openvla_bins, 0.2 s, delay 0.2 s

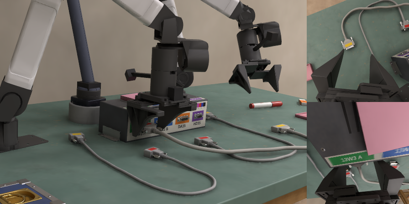R -14 63 1152, -5 98 20, 72 -11 68, 75. L 299 -37 1352, 11 93 -35, -99 6 -15, 75. Camera 1141, 7 -97 -21

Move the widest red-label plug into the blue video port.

126 129 128 127 128 130 255 128 128 128 128 128 128 255
